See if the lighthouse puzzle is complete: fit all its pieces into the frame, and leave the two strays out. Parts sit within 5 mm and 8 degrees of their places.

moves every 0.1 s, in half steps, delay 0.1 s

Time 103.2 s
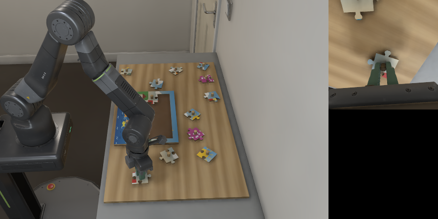C543 R480735420500600500550500413013e433599451

R502468554500526500500
R506482580500540500500
R506488600500550500500
R506490614500556500500
R507492620502560500500
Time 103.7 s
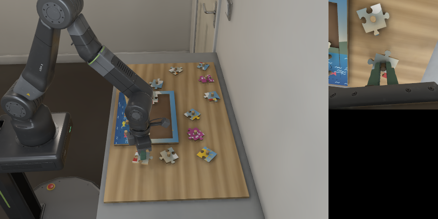C543 R481727440500600499517499402013e429595464

R509494620502562500500
R509496620502562500500
R509498620502560500500
R507498620502560500500
R509500620502562500500
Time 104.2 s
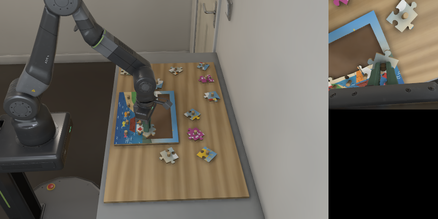C543 R485726473500600499460499408013e428595481

R509502620502562500500
R508502616502558500500
R507504606502554500500
R506506588502546500500
R505506570502536500500
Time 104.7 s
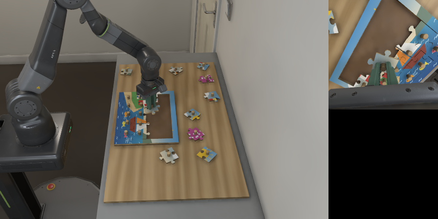C543 R488727504500600500418500442013e429599496

R503510546500524500500
R502514526500514500500
R500530510
R498540500502502500500
R498528498
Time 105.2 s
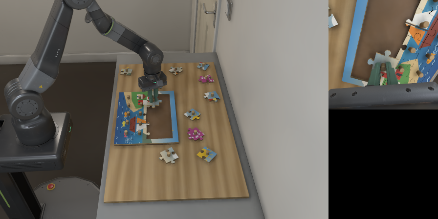C543 R489733514500600500410500456013e433603501

hold
hold
hold
hold
R499498496
R499498494
